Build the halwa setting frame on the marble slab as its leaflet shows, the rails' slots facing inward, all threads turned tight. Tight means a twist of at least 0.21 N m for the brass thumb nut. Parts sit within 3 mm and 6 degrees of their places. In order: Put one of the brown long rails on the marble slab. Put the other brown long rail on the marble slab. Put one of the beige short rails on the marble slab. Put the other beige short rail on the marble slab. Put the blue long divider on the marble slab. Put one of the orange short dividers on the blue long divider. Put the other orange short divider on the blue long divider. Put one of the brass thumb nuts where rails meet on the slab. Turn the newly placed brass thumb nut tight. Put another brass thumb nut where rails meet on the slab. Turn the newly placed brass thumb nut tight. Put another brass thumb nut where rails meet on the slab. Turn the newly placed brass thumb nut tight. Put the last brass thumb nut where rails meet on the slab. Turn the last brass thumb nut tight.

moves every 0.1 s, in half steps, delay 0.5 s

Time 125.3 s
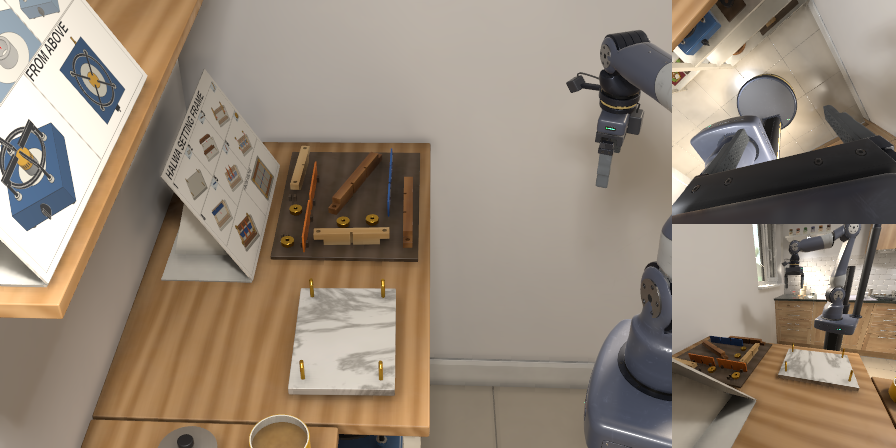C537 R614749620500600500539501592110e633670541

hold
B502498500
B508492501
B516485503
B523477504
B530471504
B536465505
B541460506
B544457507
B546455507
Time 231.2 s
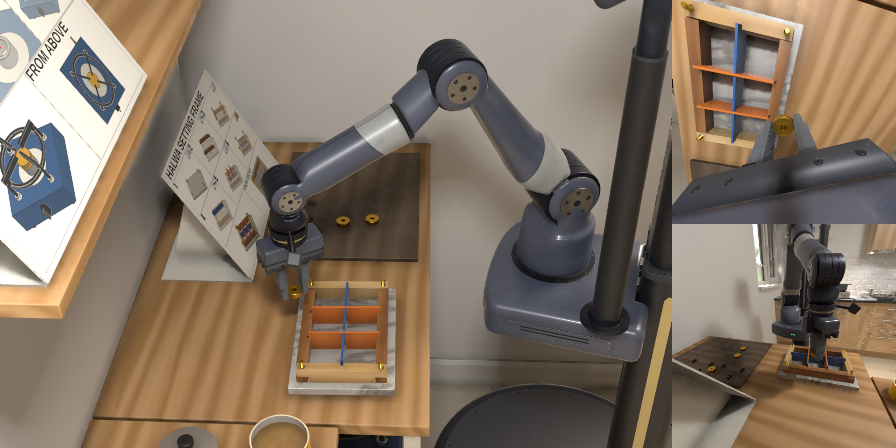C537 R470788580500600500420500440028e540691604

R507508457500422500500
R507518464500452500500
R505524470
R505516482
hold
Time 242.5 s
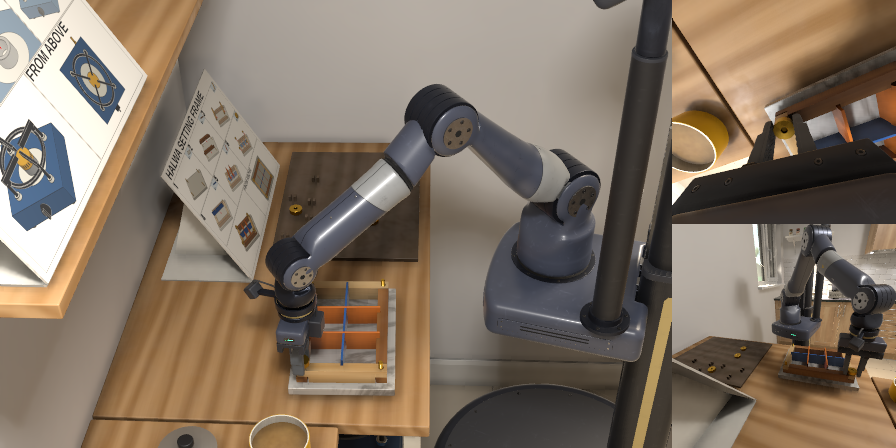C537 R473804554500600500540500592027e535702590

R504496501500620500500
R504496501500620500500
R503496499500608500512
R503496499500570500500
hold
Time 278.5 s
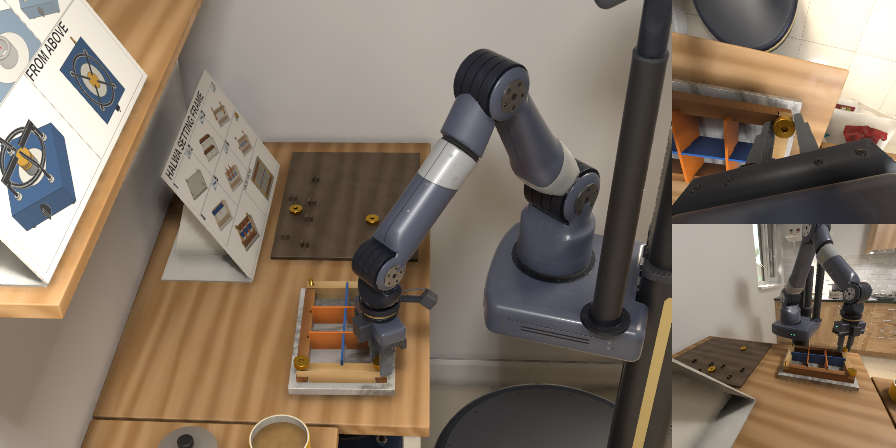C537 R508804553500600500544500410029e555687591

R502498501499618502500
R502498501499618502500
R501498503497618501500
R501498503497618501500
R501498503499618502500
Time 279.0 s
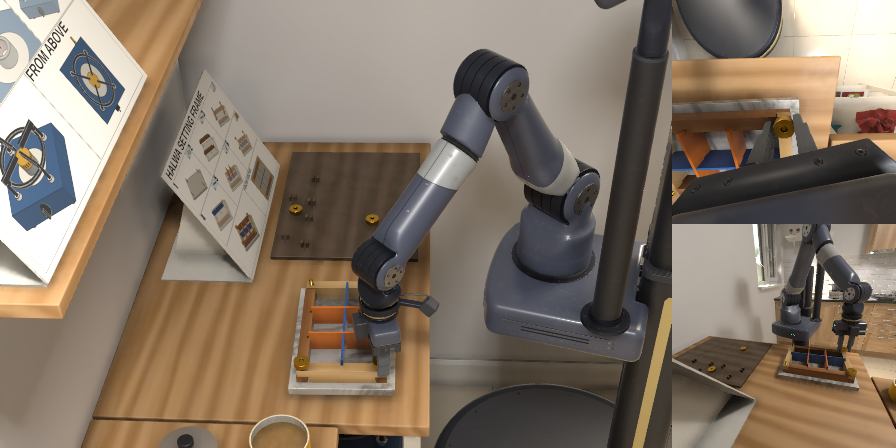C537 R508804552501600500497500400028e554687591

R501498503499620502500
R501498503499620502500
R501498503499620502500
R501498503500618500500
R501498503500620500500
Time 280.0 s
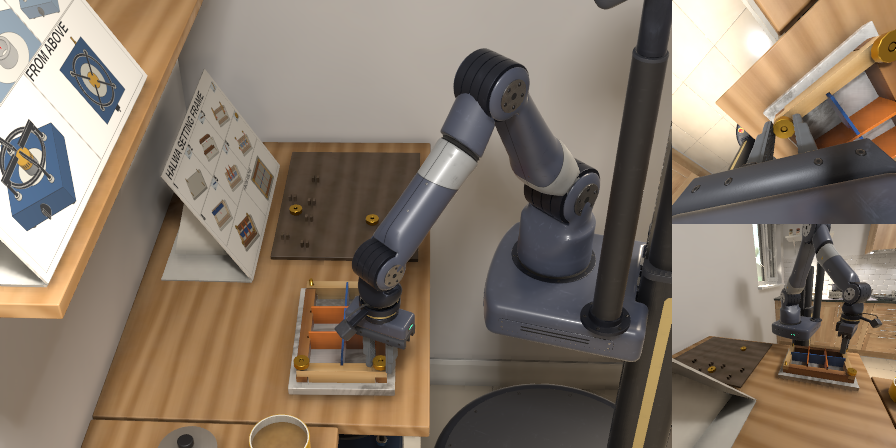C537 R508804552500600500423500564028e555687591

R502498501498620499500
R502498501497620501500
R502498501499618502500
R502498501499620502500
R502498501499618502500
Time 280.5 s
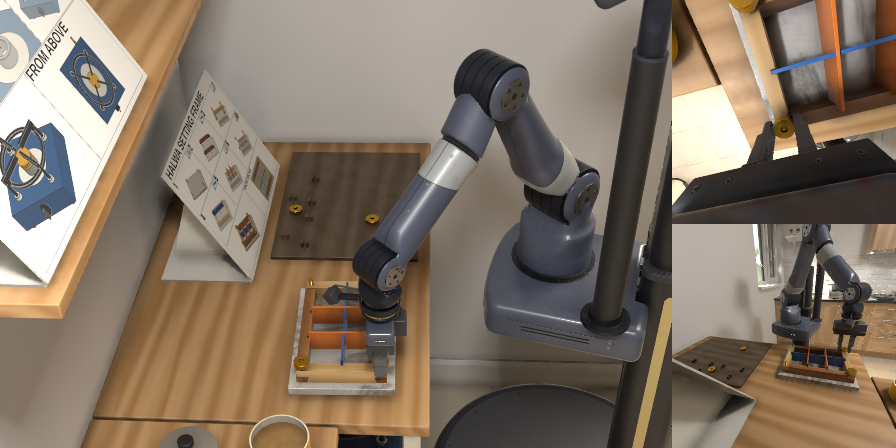C537 R508804553500600501524500597028e555687591

R502498501499618502500
R502498501499618502500
R502498501499612502511
R502496501499570502500
R502496501499524502500
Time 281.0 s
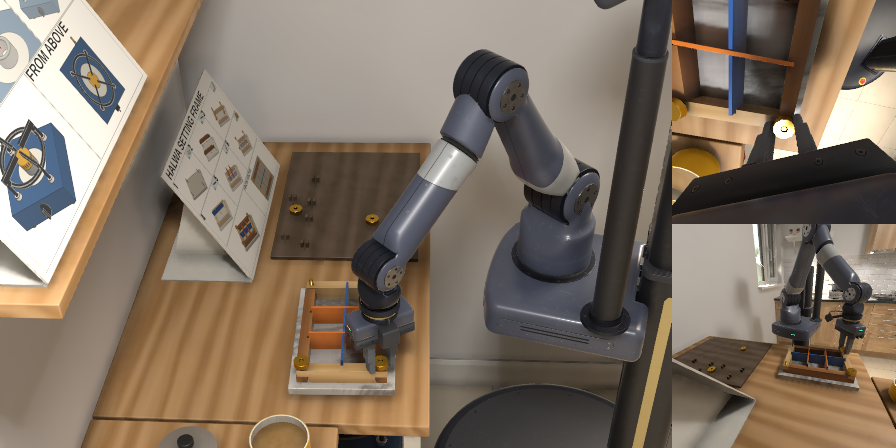C537 R508804553501600501598499520028e554687591

hold
hold
hold
R501500503500452500500
R501500503500404500500
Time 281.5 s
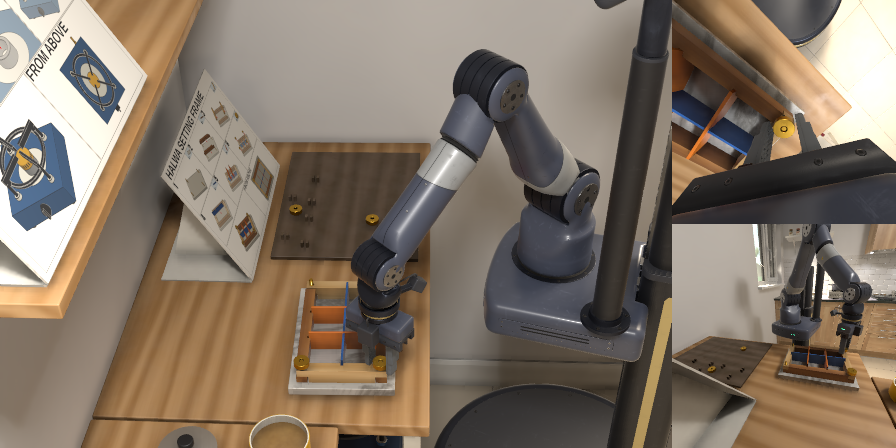C537 R508804553501600500579499438039e555687591

R502500501502388501500
R502498501502386501500
R502498501500386500500
R499498502500384500500
R499498502500386500500
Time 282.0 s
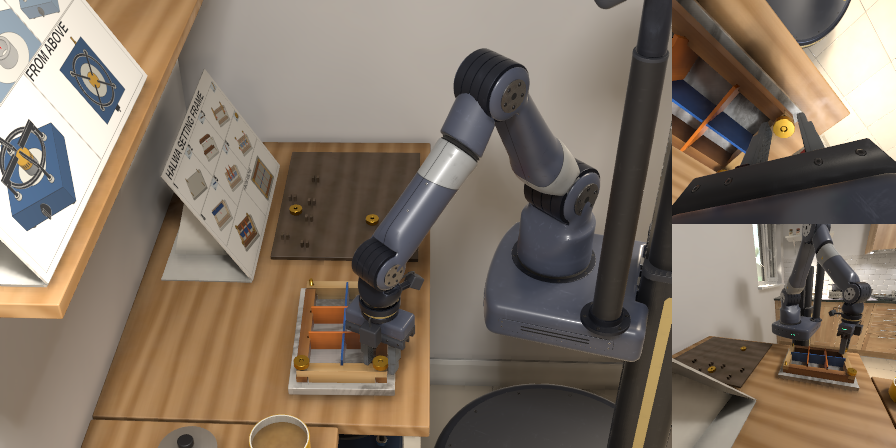C537 R508804553500600500595500469039e555687591

R502498501501388498500
R502500501501386498500
R502500501500386500500
R501498503500384500500
R501498503500386500500
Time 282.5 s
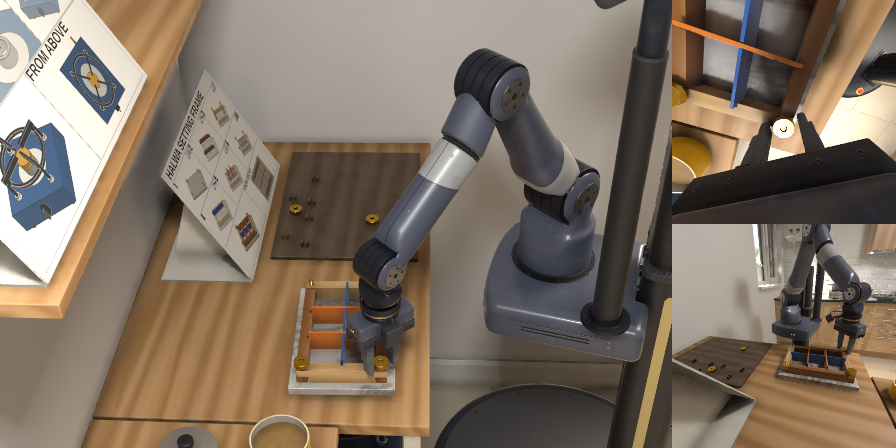C537 R508804553500600500572500569039e555687591

R502498501500388500500
R502498501500388500500
R502498501500384500500
R502500501500386500500
R502500501502386501500
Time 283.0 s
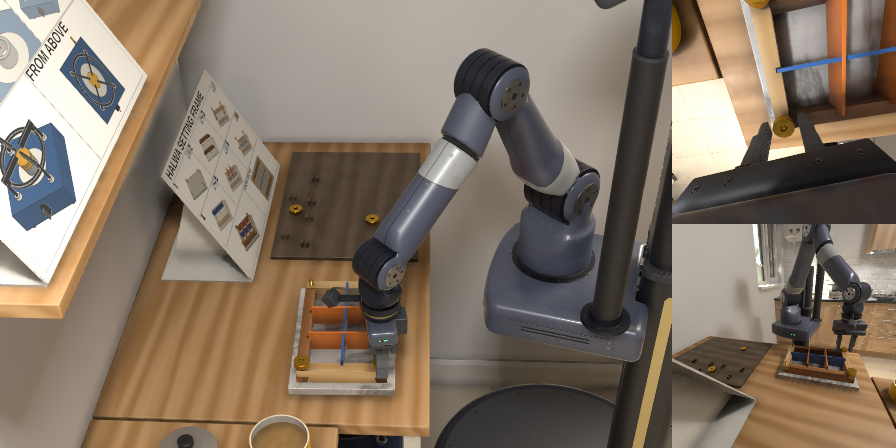C537 R508804553500600500472500596039e555687591

R501500503502394501461
R501498503500434500500
hold
R502498501500496500500
R502498501500508500500
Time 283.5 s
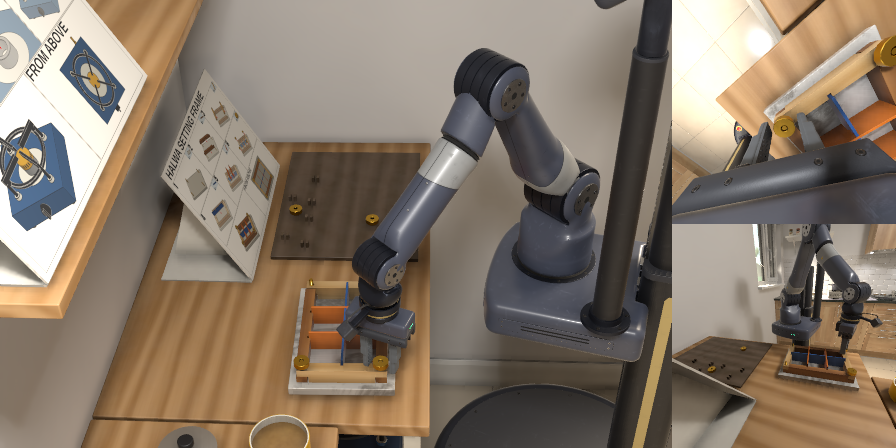C537 R508804552500600500402500521039e555687591

R502498501500550500500
R502498501500594500500
R502498501499614502500
R502498501499616502500
R502498501499618502500
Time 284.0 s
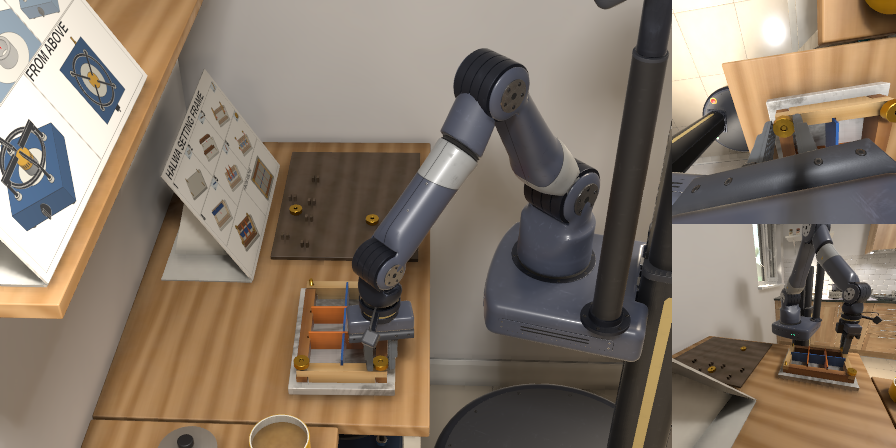C537 R508804553500600500400500494028e555687591

R502498501500618500500
R502498501500616500500
R502498501499616502500
R501498503499618502500
R501498503497618501500
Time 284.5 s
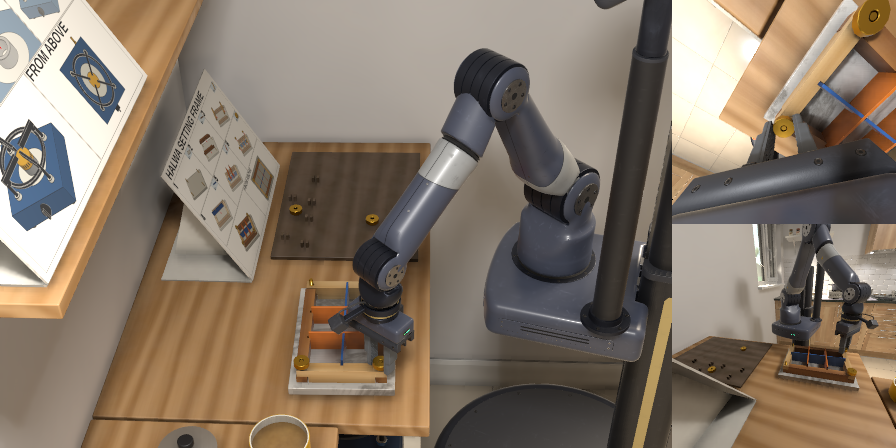C537 R508804553500600500441500581028e555687591

R501498503497620501500
R501498503499620502500
R501498503499620502500
R502498501500612500500
R502498501498570499500
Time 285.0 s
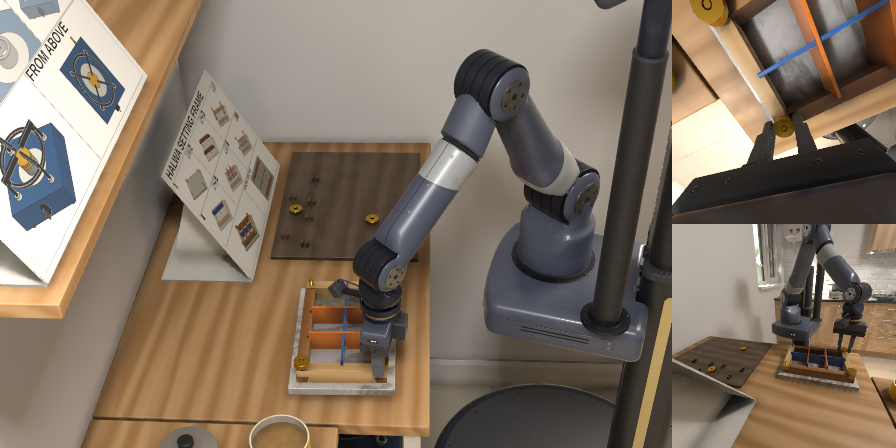C537 R508804552500600501545500589028e555687591

R502498501500526500500
R501498503500506500500
hold
hold
R502498501500544500500
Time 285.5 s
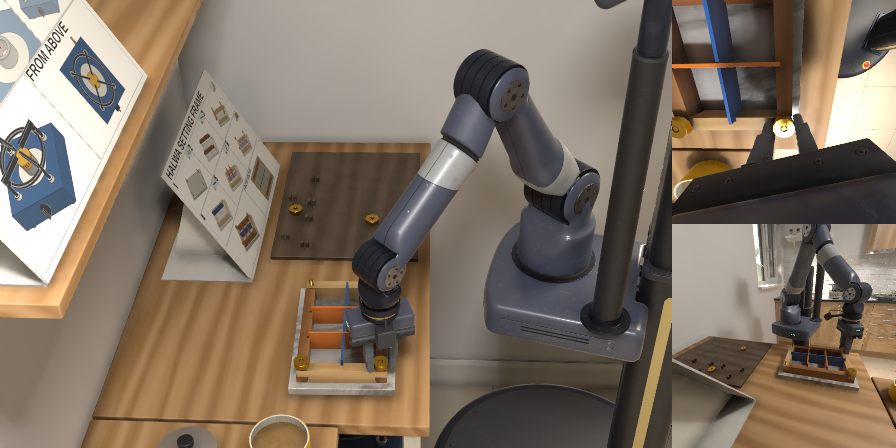C537 R508804552500600500599500514029e554687591

R502498501500588500500
R502498501499604502500
R502498501499600502500
R502498501500562500500
R502498501500522500514
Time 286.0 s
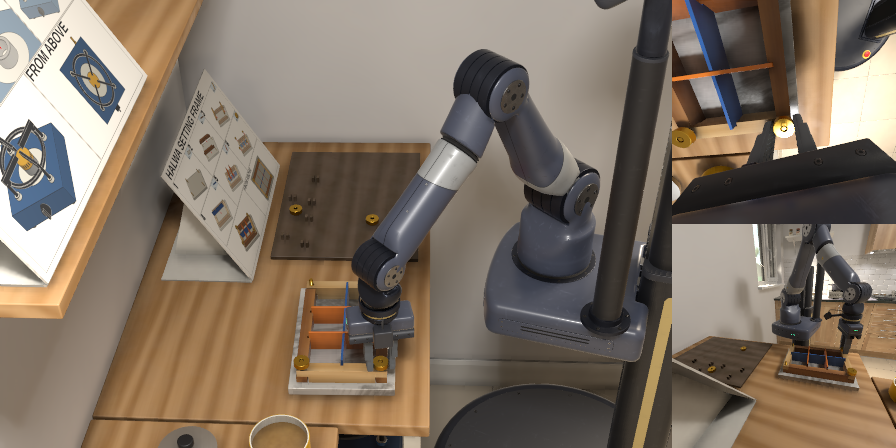C537 R508804553500600500600500499028e554687591

hold
hold
hold
hold
hold
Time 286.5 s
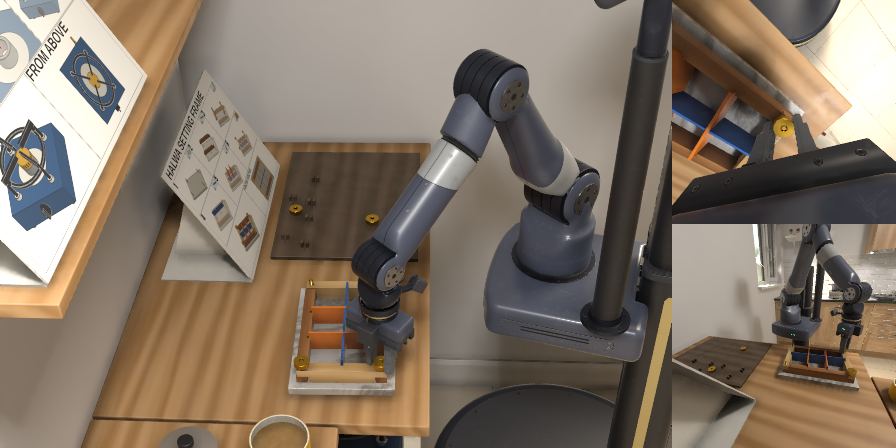C537 R508804552500600500579500439028e555687591

R501476506
R500454514500496500500
R500454550500478500500
R498470590500460500500
R499486614500448500500
R500498620501446498500
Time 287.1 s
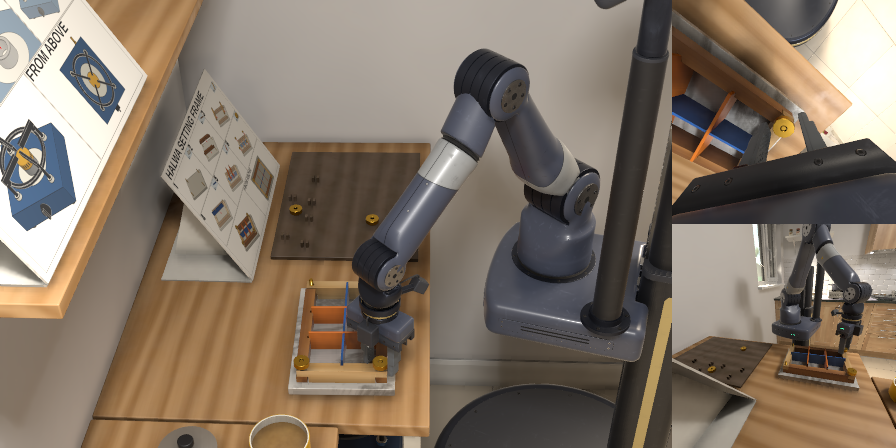C537 R508802553500600500578500438042e555686592

R500502624501444498500
R499502626502444501500
R500502624502444501500
R500502624503444499500
R500502624503444499500
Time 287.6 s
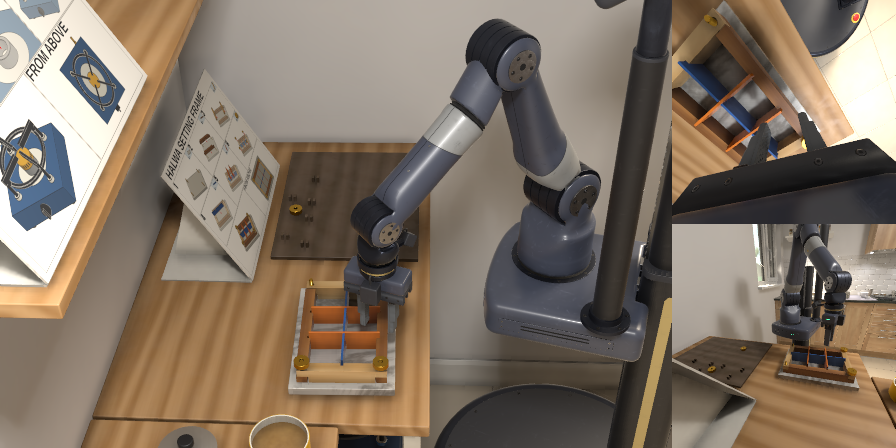C537 R507795576500600500596500470042e561679606

R499502626500444500500
R500502624500444500500
R500502624503444499500
R499502626503444499500
R497504625502444501500
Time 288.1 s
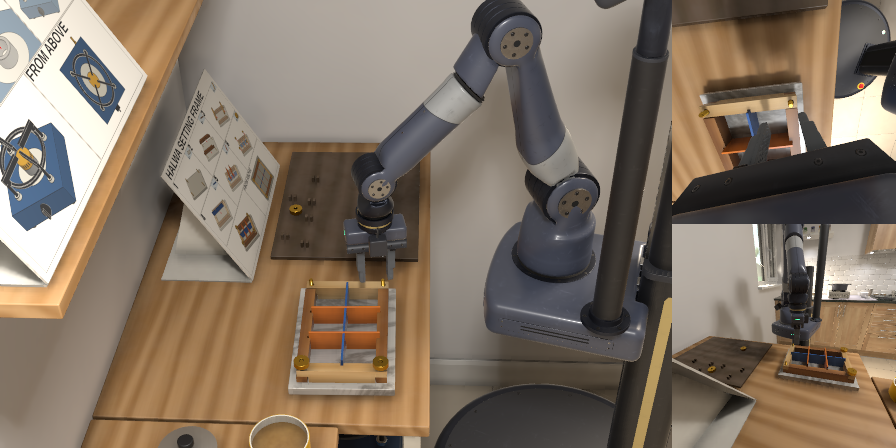C537 R507796610500600500597500523042e563676619

R498506623502444501500
R499508619503444499500
R498514602503450499500
R498522580503460499500
R500532550502478501500
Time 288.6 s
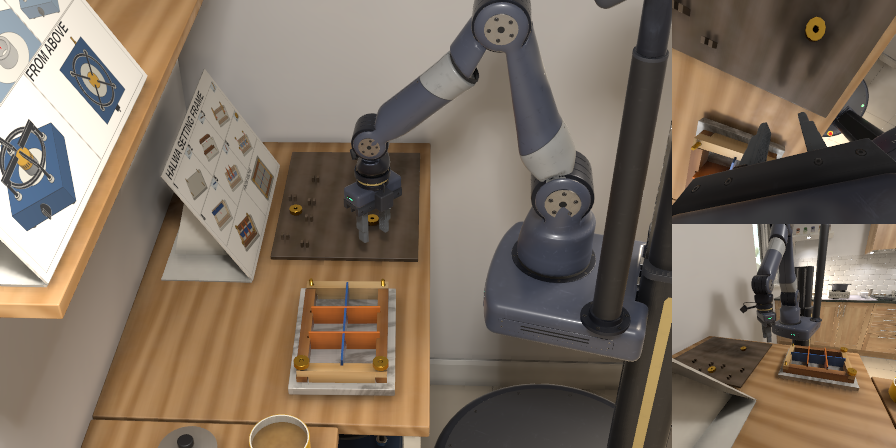C537 R507797644500600499572501569042e562677632

R500536529
R501524513
R499508504
hold
hold
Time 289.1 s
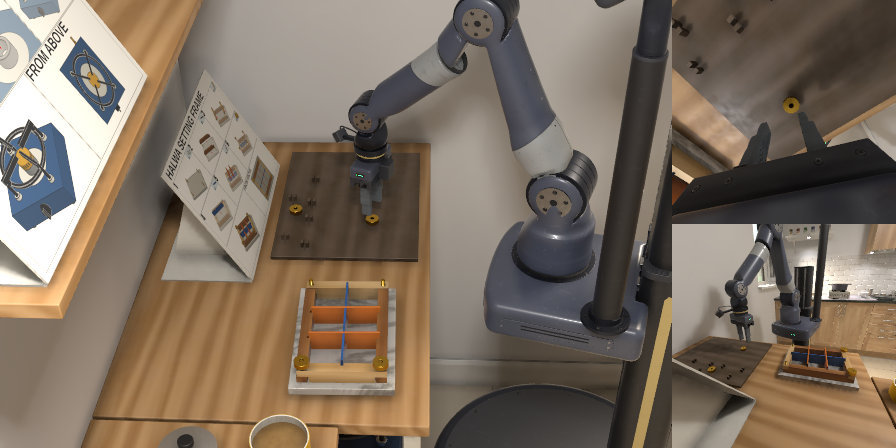C537 R506802668499600500539500592042e557681643

hold
hold
hold
R501500498
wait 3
R503512499499500497500
R504524501
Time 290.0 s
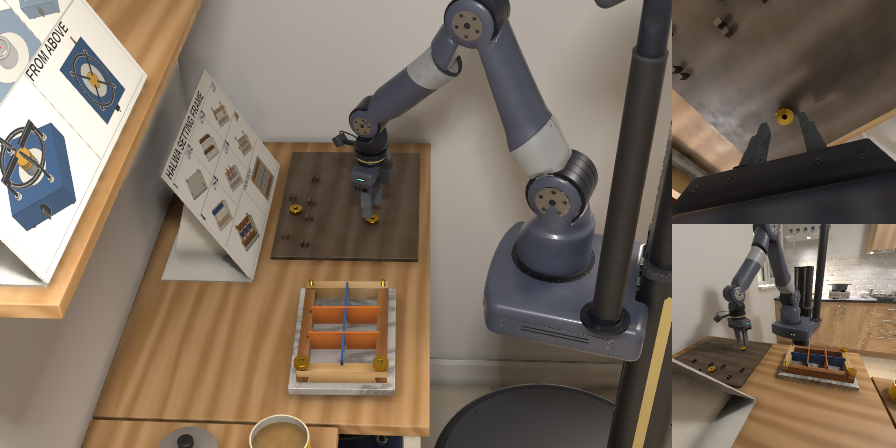C537 R506805669499600500539500592042e555682645

R502528501
R502526501500498500500
R503524499
R503516499
R502508501
hold
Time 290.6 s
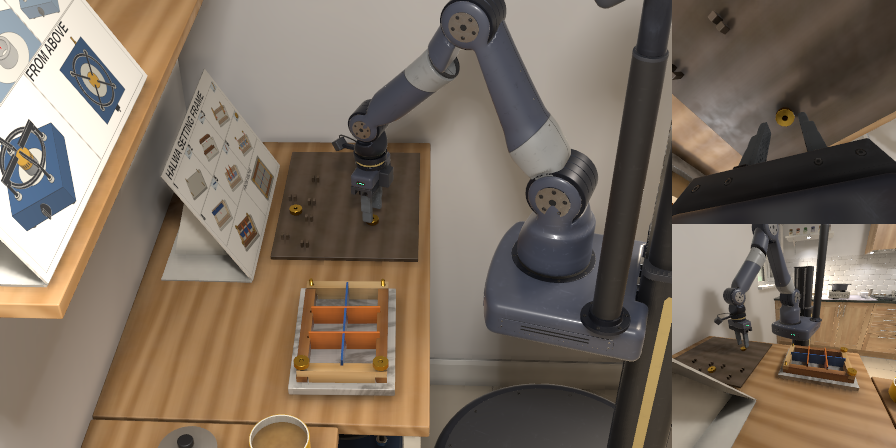C537 R506809669501600500539500592042e552684647

hold
R501498498500500500460
R501498498500500500460
R502498501500500500460
R502498501500500500467
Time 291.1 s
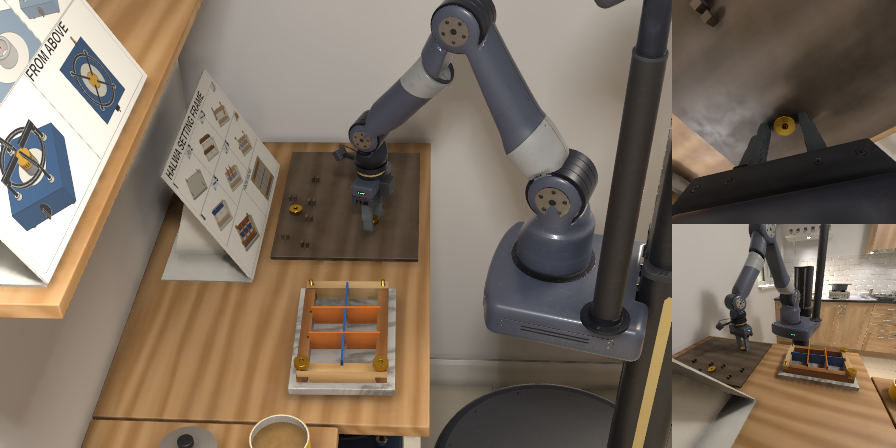C537 R506814669501600500539500592042e549686648

hold
hold
hold
hold
R502476501
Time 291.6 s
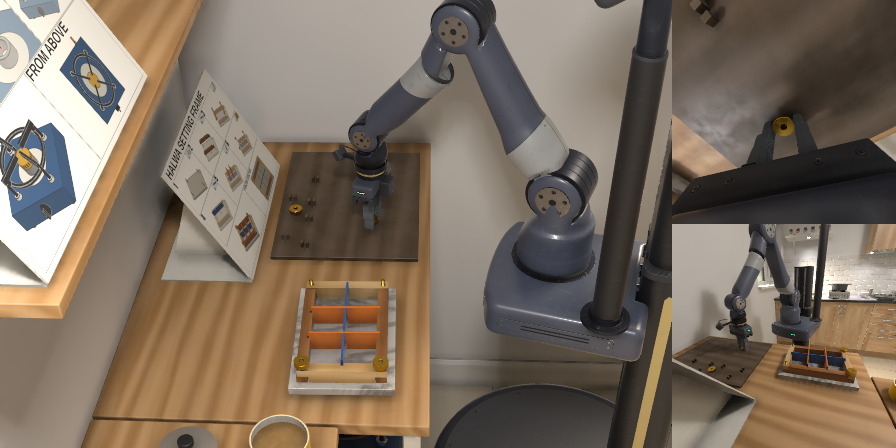C537 R506814669501600500539500592028e549686648

R501450498
R501430496
R501420491500498500500
R503424478500488500500
R503436466500472500500
R505456463500446500500
R504472464500422500500
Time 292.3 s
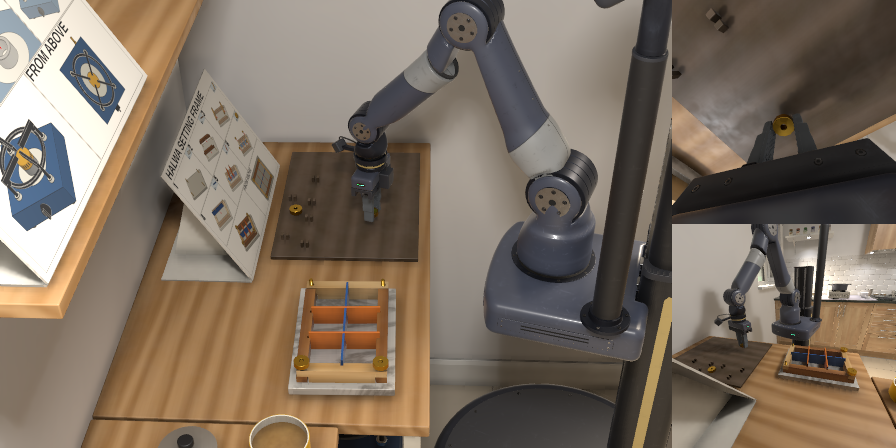C537 R506804669501600500539500592028e555682645

R504484462500412500500
R504488454499408497500
R504492450499410497500
R504496450500410500500
R503498447499410502500
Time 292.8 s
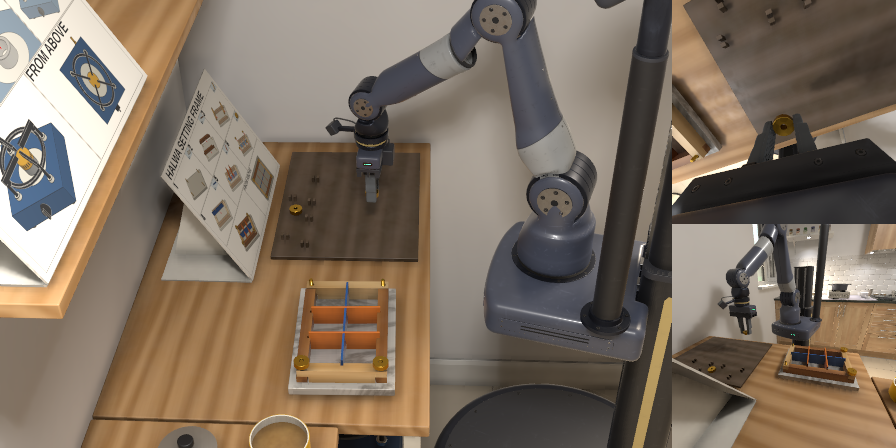C537 R507789661500600501500499600028e566676637

R505500446500410500500
R506500444500408500500
R506498444498408499500
R505498446498410499500
R505500446500412500500
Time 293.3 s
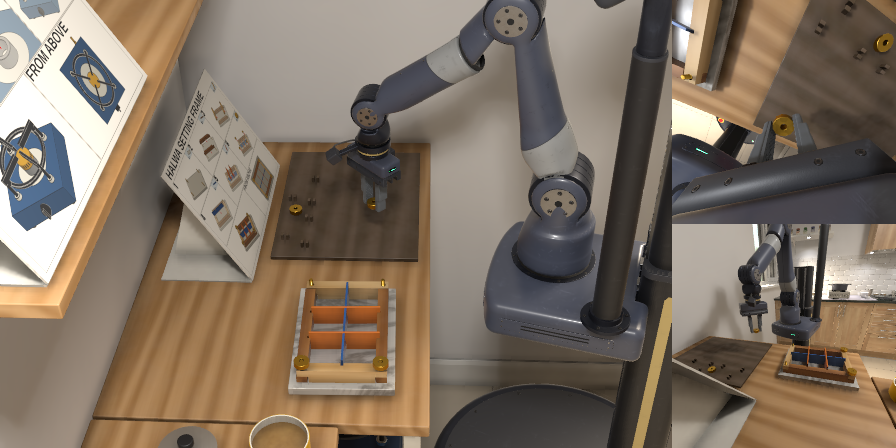C537 R508788647500600501424499565028e569674631

R506500444500410500500
R505498446500408500500
R503498447498410499500
R504500450498410499500
R502502456498410499500
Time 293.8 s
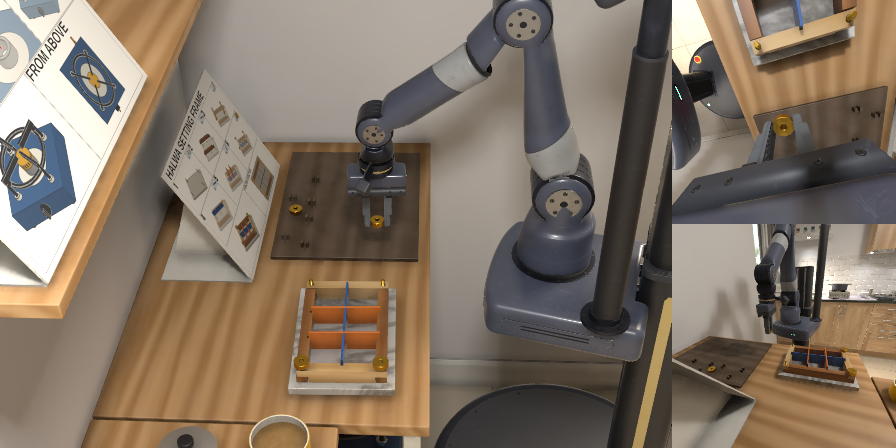C537 R509788632500600501401500485028e572673626

R505504460500410500500
R505506463499418502500
R503508466498432499500
R504516469498460499500
R503524473
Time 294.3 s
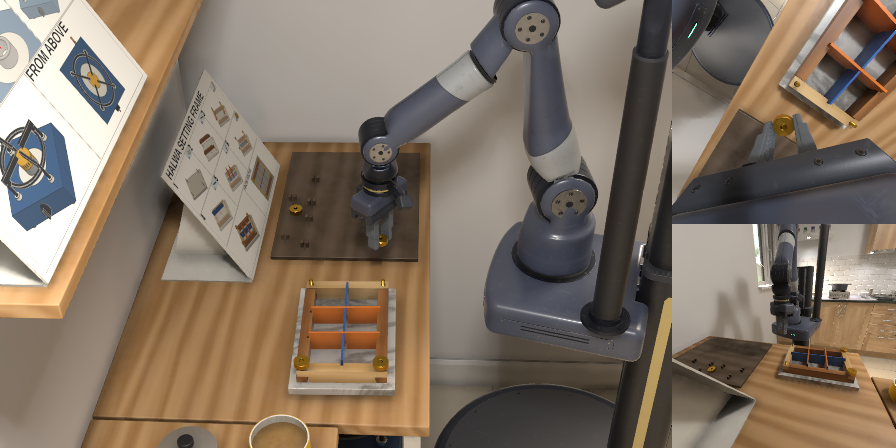C537 R510788617500600500448500414028e572673623

R503516485
hold
R502500501
hold
hold
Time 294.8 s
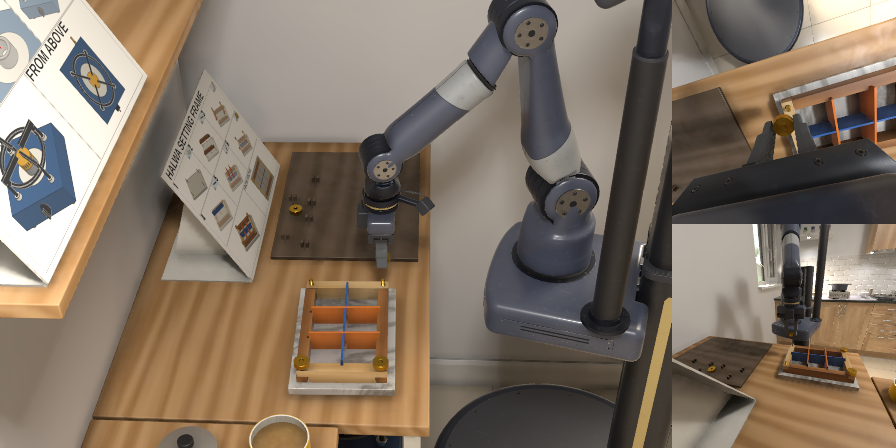C537 R510792608500600500495500400028e569674619

R502498501
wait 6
R501508503
R499520502
R499526502
R500524500
R502520501
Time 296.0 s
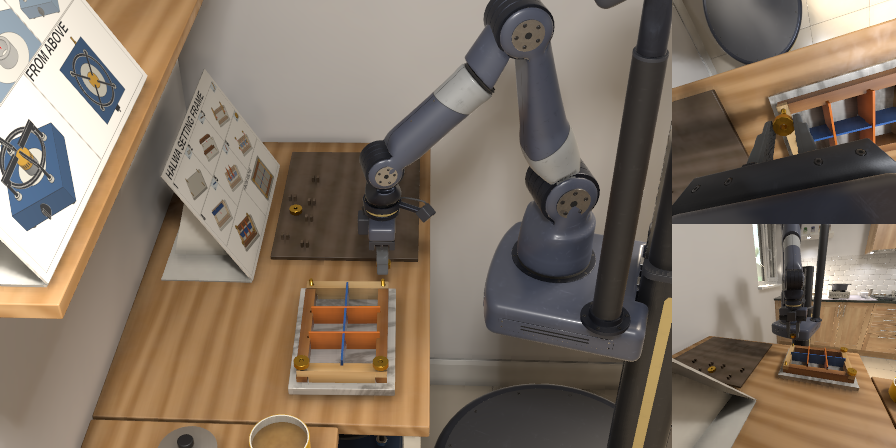C537 R510793607500600499495499400028e568674619

R502514501
R502512501
R502512501
R502514501
R502512501
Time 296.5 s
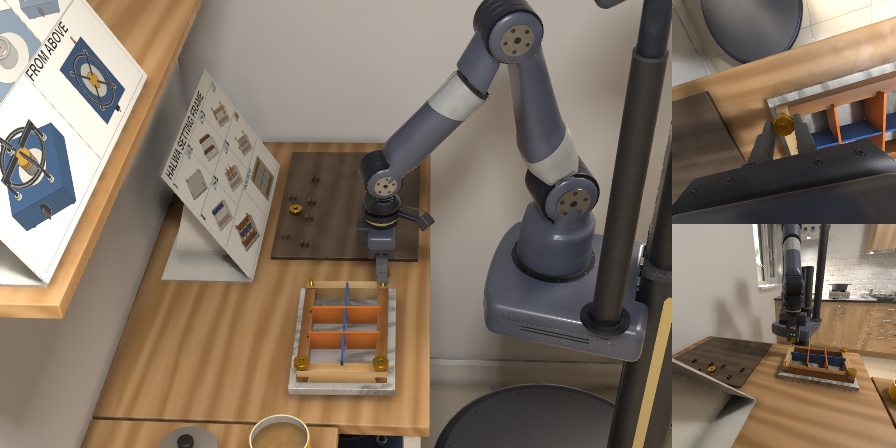C537 R510799607500600499495499400028e563676618

R502508501
hold
hold
R503502502500548500500
R502500504500598500500
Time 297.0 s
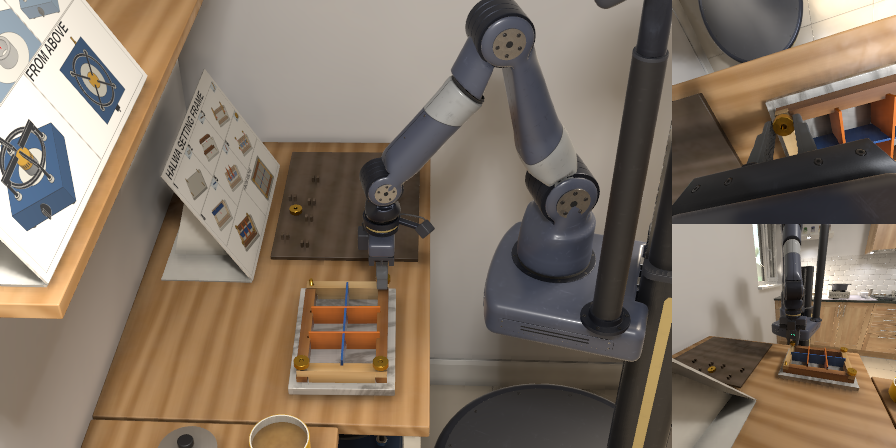C537 R510803607500600499495499400028e560677618

R504500505500618500500
R505500503498620499500
R505500503498618499500
R505500503498618499500
R505500503498618499500
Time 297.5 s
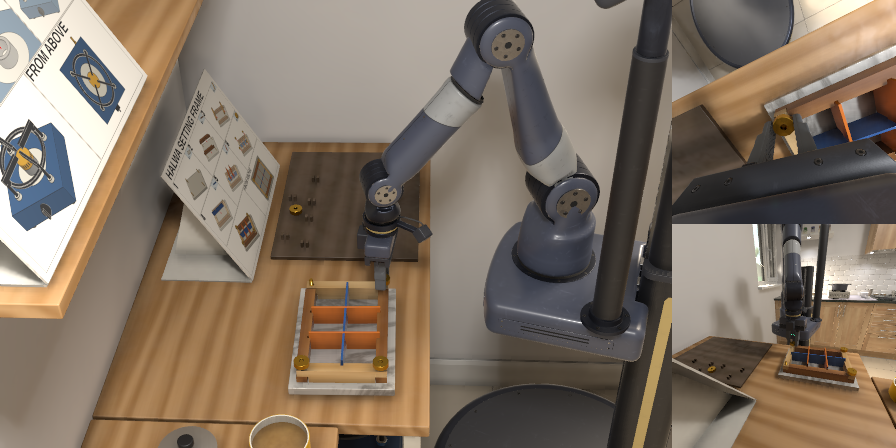C537 R510803607500600500461499408028e560677618

R505500503498618499500
R504500501500616500500
R504500501499618497500
R504500501498618499500
R504500501498620499500
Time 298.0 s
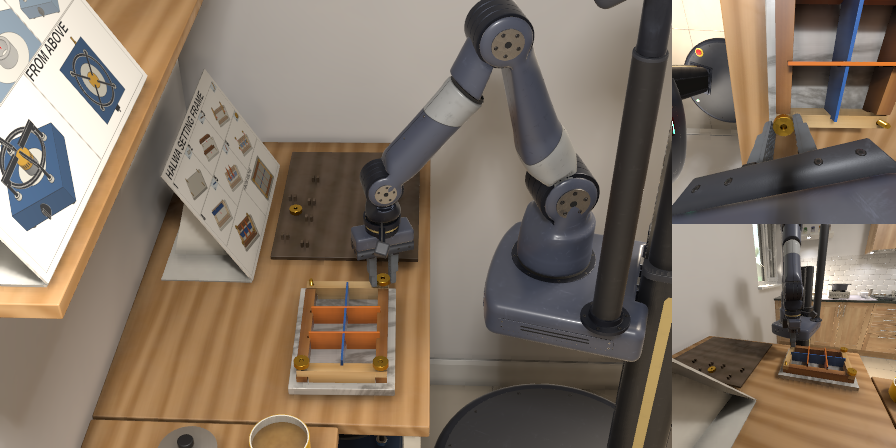C537 R510803608500600499400500497028e560677618

R504500501498620499500
R504500501498618499500
R503500499498618499500
R502500501498618499500
R502500501496618499500
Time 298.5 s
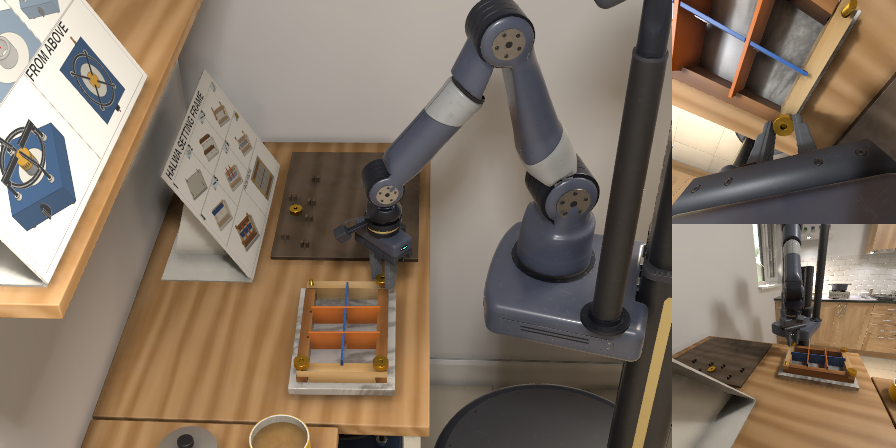C537 R511803608499600499453500588028e561677618

R502500501497620501500
R502500501497618501500
R502500501498618499500
R501500503500620500500
R501500503500618500500
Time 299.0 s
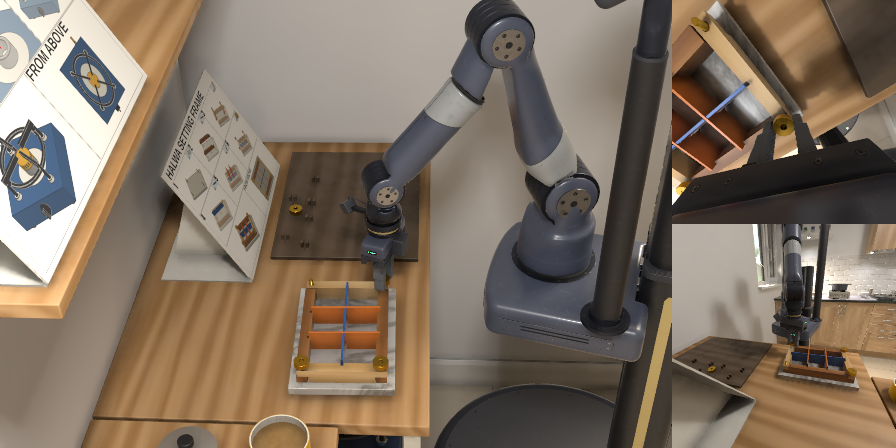C537 R511803607500600499559501580028e561677618

R501500503498618499500
R502500504500618500500
R502500504500618500500
R502502504498610499512
R502502504498568499500
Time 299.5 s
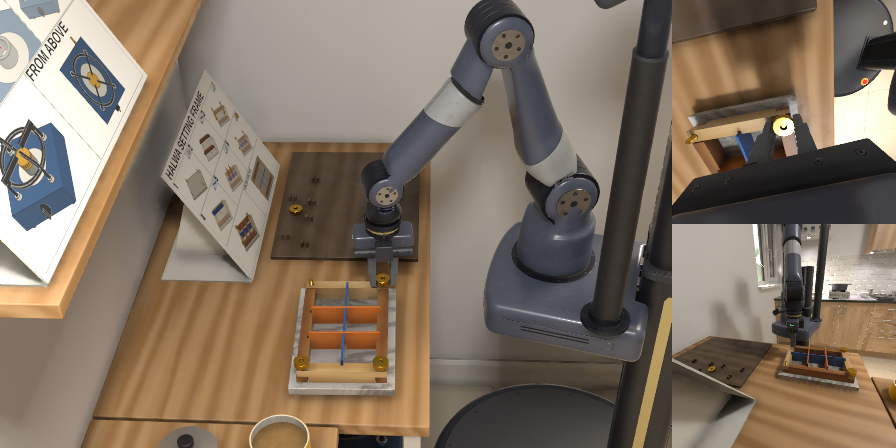C537 R510803607499600499598500482028e560677618

R503500502500526500500
R502498501
hold
hold
R502502501500452500500
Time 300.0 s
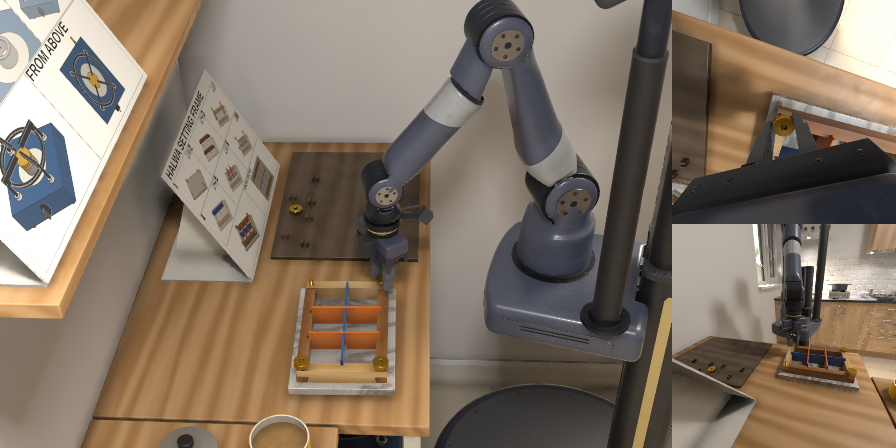C537 R510803607500600499541499409038e560678618

R503504502501406498500
R502502501503392499500
R500500500500392500500
R502498501500390500500
R501498503500388500500
R502498501500390500500
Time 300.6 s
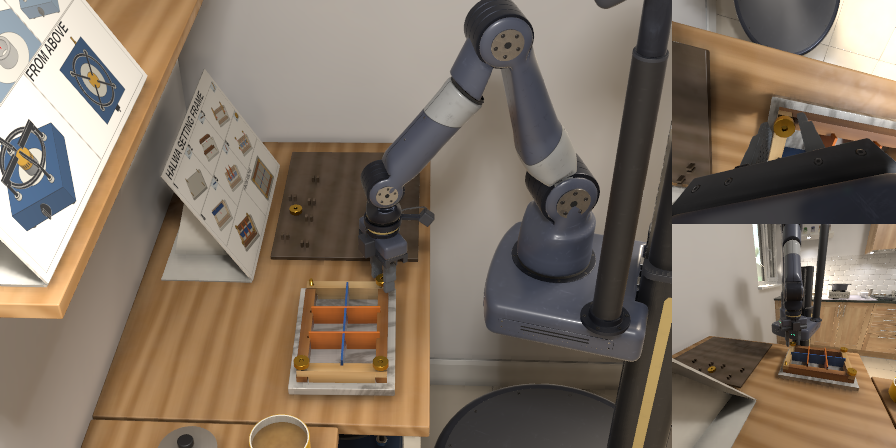C537 R511804608500600499561500421040e560678618

R502500501500392500500
R502500501500390500500
R502500501500390500500
R502498501500390500500
R502498501500390500500
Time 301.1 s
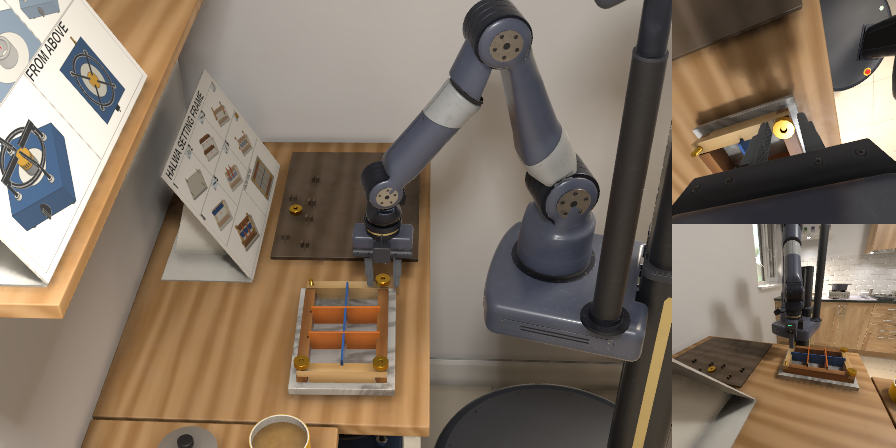C537 R510804608500600500599500512040e560678617

R502500501500390500500
R502500501500390500500
R502498501500390500500
R501498503502390501500
R501500503502390501500
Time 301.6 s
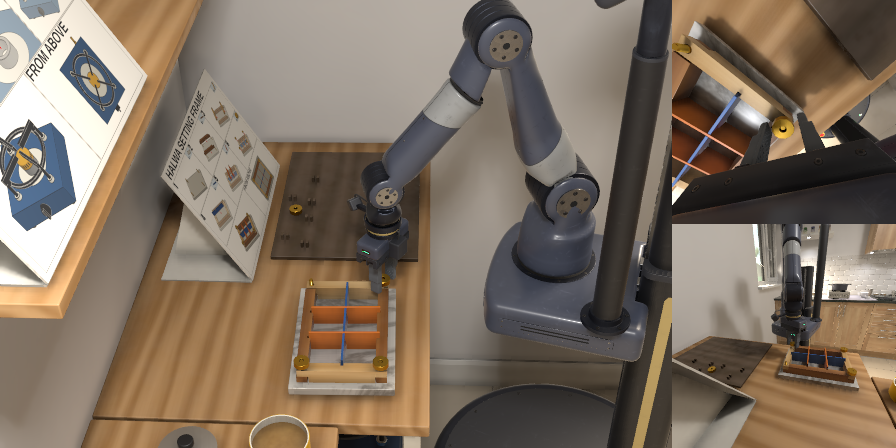C537 R511804607500600499540501592040e560678618

R502500501500390500500
R500500500500390500500
R502498501500390500500
R502498501502388501500
R502498501502390501500
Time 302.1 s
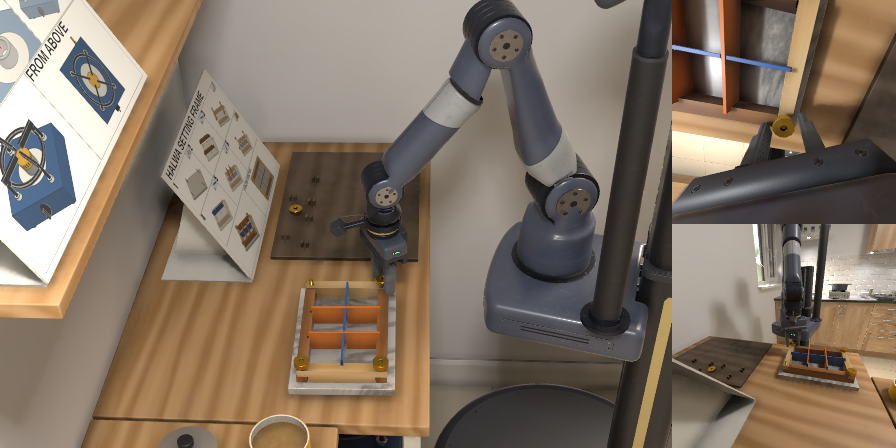C537 R511804608500600500441500581040e560678618

R502500501500392500500
R502500501500390500500
R502500501500390500500
R502498501502388501500
R499498502502390501500
